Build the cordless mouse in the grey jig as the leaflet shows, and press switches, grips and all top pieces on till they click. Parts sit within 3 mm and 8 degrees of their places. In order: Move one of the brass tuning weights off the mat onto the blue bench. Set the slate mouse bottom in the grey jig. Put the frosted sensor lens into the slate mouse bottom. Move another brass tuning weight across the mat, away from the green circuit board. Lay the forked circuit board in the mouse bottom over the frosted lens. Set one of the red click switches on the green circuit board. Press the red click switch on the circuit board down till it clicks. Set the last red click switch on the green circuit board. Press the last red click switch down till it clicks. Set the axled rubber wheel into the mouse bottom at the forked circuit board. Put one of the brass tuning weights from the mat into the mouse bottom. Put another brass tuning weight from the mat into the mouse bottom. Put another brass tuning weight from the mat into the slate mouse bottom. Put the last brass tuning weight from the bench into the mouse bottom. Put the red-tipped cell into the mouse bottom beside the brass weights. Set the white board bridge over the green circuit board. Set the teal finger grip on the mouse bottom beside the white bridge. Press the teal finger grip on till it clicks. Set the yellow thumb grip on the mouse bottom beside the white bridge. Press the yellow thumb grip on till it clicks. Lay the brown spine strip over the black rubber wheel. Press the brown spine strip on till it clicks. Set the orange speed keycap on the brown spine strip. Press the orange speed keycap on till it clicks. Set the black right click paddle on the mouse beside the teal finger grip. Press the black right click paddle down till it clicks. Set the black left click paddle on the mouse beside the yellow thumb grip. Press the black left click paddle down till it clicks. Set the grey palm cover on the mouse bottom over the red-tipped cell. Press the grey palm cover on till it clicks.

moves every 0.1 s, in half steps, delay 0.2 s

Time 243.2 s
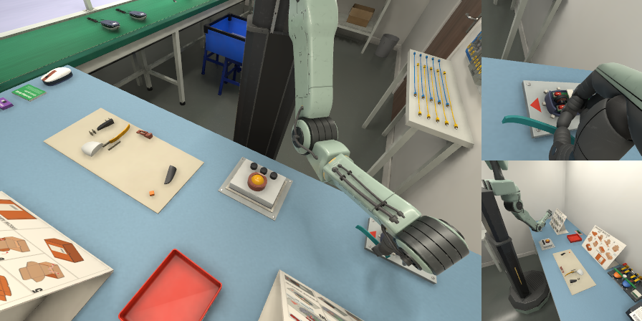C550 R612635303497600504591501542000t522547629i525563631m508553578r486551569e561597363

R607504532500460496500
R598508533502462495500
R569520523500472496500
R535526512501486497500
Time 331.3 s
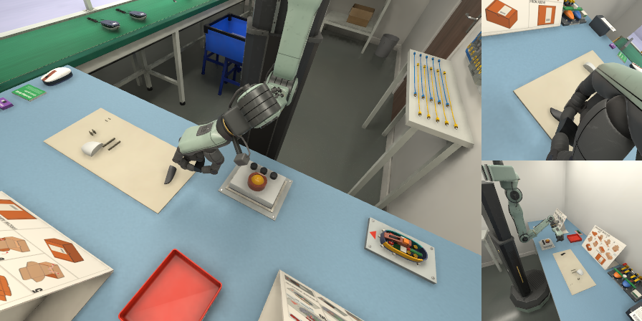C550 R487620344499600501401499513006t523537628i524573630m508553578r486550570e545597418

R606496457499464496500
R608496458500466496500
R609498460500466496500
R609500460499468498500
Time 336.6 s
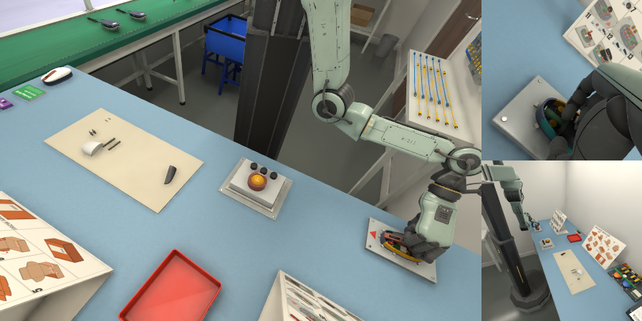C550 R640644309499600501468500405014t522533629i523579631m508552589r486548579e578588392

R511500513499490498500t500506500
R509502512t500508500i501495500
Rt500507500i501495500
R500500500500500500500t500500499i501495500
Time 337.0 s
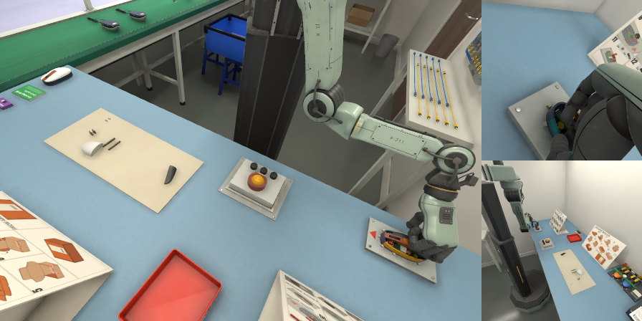C550 R642644310500600500492500400008t522537629i524575631m508552589r486548580e573591394

R498500501t500499499i500500499
Rt500501499i500501499
Rt500499500i500498499
Rt500500499i500495499m500500498r500501498
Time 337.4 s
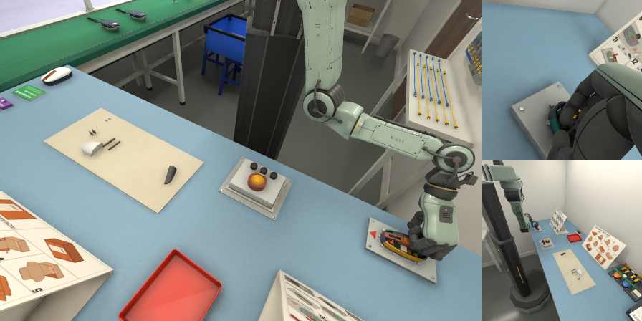C550 R643644311500600500492500400001t522541629i524572631m508552589r486548580e573591394

Rt500501499m500500496r500500496
Rt500503501i500499501m500500501r500500501
Rt500501500i500500501m500500502r500500502
Rt500503499i500498499m500500499r500501499
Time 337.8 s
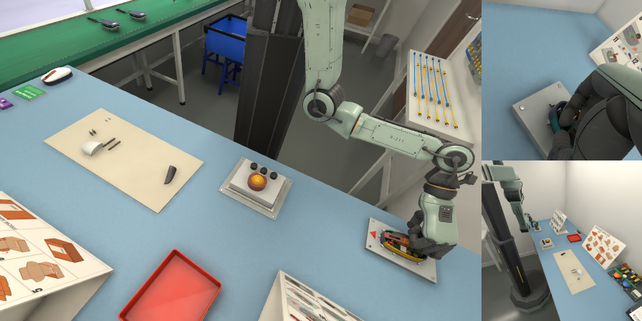C550 R643644311500600500492500400000t522541628i524569630m508552587r486549578e573591394

Rt500499500i500499500m500501501r500500501
R494500502t500500501i500501500
R488500507
R484500508
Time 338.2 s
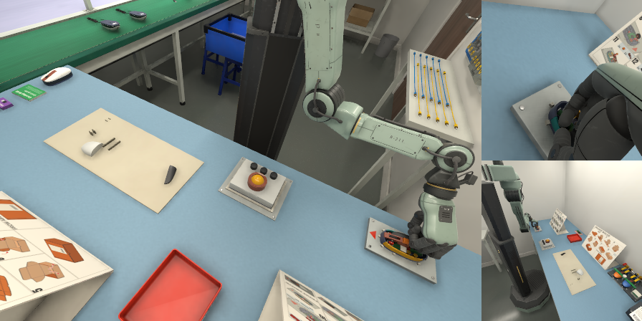C550 R643644311500600500492500400000t522543628i525568630m508552588r486548579e573591394

R486498508
R488500507
R489500504
R493500503
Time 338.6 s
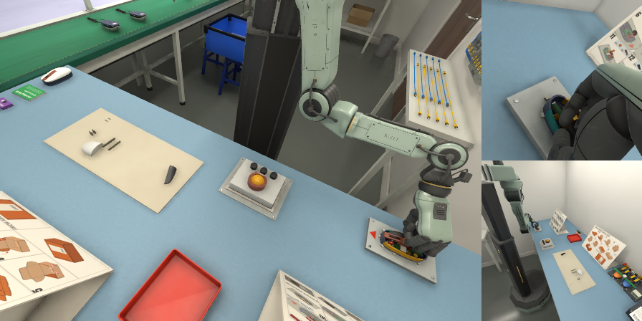C550 R640644313500600500492500400000t522543629i524570630m508553589r486548580e571592396

R494500502
R496500501
R496500500
R497500497
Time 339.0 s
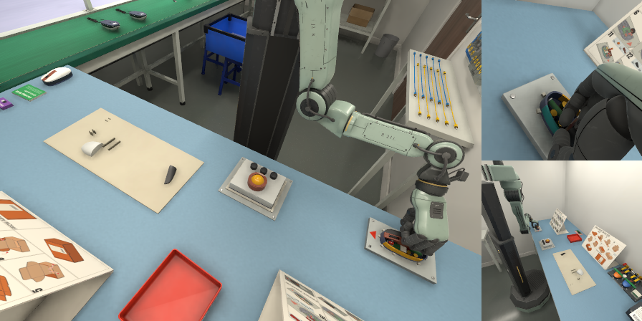C550 R638644313500600500492500400000t522543629i524570630m508553589r486548580e569592397

R499500496
hold
hold
R503498501
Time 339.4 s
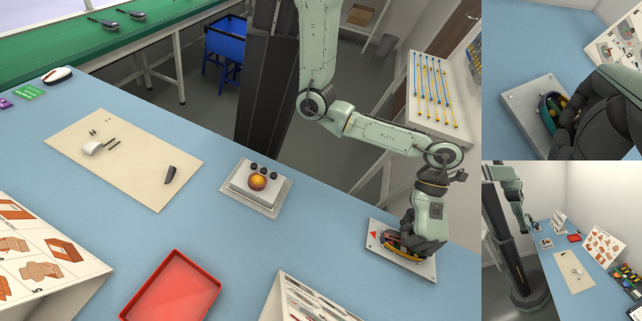C550 R638644313500600500492500400000t522543629i524570630m508553589r486548580e569592397

R505492502t500502500i500499500
R505476502t500505500i500495501
R499466503500504500500t500505500
R481472507500530500500t500504500i501495500
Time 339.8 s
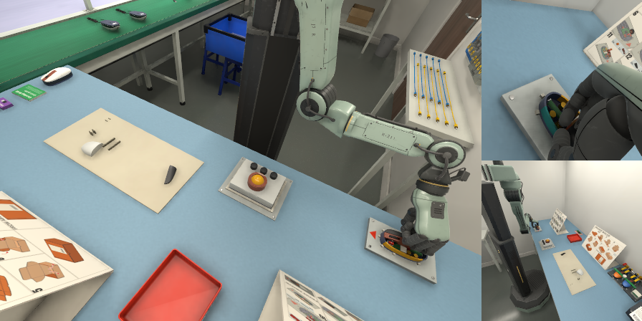C550 R638643313500600500492500400000t522544629i524569630m508553589r486548580e569592397

R467484515500558500500t500500499i500498499
R460498518500570500500t500502498i501496498m500500498r500500498
R462510517501568502500t501503498i501496498m500499496r500500496
R476510509501542502500i501496498
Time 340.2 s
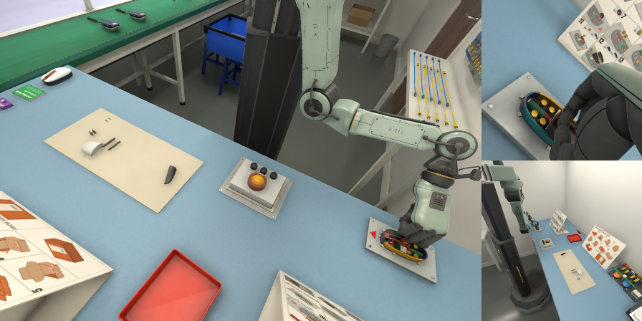C550 R633638315501600500464500407000t522548629i525564631m508553589r486548580e571592397

R490502502501516502500t500502500i500499499m500500496r500500496
Ri500499499m500500496r500500497
Rr500501497
R502500499500498500500t500501499
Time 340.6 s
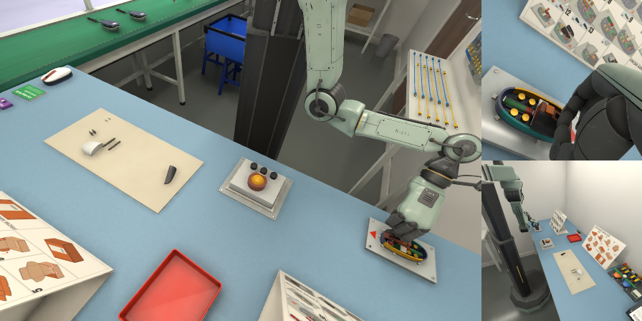C550 R629639317500600500441500419000t523548628i525563630m508552585r486548576e574590395

R507500495500496500500t500497500i500502500m500500501r500501501
R510498492500494500500t500490501i499510500m500500503r500499504
R512498491500494500500t500486501i498515500r500499506
R512498491500494500500t500488501m499500506r500499505
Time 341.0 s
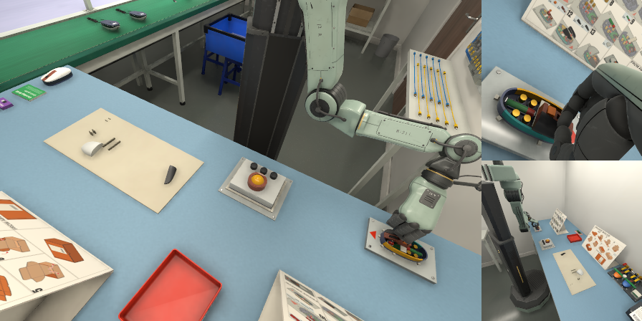C550 R630639316500600500442500418000t522547628i525565631m508552583r486549574e575590395

R513496490500494500500t500493500
R513496489500494500500
R511498489500494500500
R511498489500494500500
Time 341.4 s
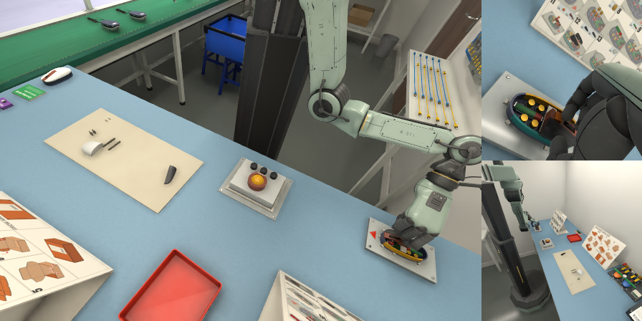C550 R633638314500600500446500416013t522533629i523579631m508552589r486548580e576589393

R512496491500494500500
R512496491500494500500
R509500495
R503506497499498498500
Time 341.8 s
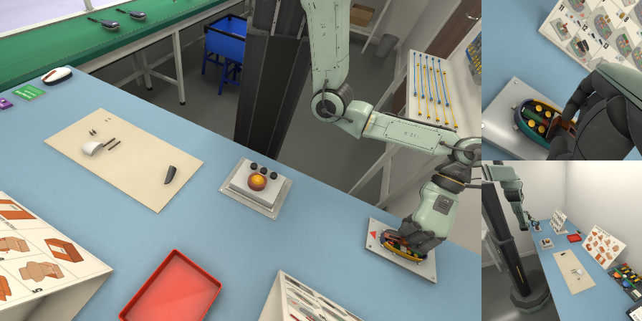C550 R635638312500600500450500413014t522533629i523579631m507552589r486548580e578588392

R500510500
R498510501
R500506500
R501504502
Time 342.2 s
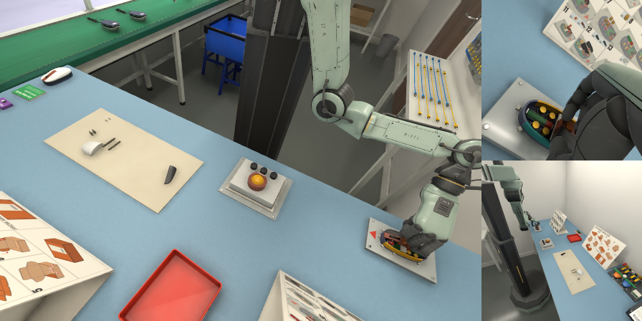C550 R636639311500600500452500412014t522533629i523579631m507552589r486548580e578588391

R501502504
R503502507
R504502509
R503502507
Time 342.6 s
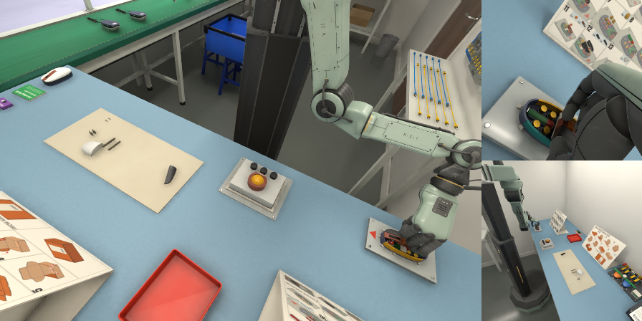C550 R636640312500600500452500412014t522533629i523579630m507552589r486548580e578588392

R502502506
hold
R501502502
hold
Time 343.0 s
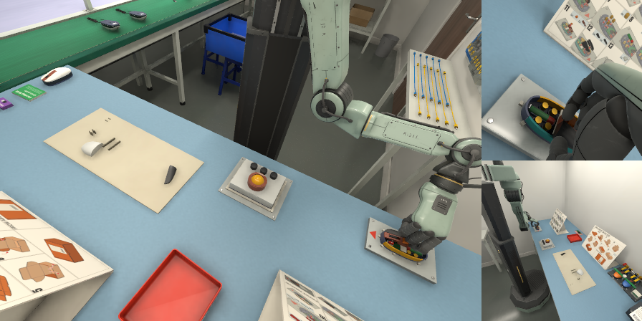C550 R637640313500600500452500412014t522533629i523580630m507552589r486548580e578588392

R500496500
R498490501t500502499i500499500
R493492503500504500500t500505500i500495500
R485498506500506500500t500505500
R481500507500508500500i501495500
